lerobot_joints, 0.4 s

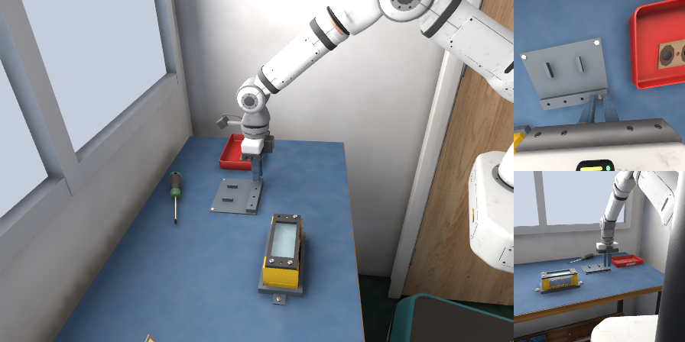R joints -11 51 81 0 48 0, 682 114 838, -1 -1 -100, 20 -98 1, 15. Torso joints 493. Camera 318 852 1371, 38 -76 -54, -90 -43 -3
{"j1.pos": -10.5, "j2.pos": 51.4, "j3.pos": 81.1, "j4.pos": -0.5, "j5.pos": 47.9, "j6.pos": -0.5, "grip.pos": 14, "t1.pos": 493.4}

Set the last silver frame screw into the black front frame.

{"j1.pos": -10.5, "j2.pos": 51.9, "j3.pos": 81.0, "j4.pos": -0.6, "j5.pos": 47.5, "j6.pos": -0.2, "grip.pos": 14, "t1.pos": 493.4}
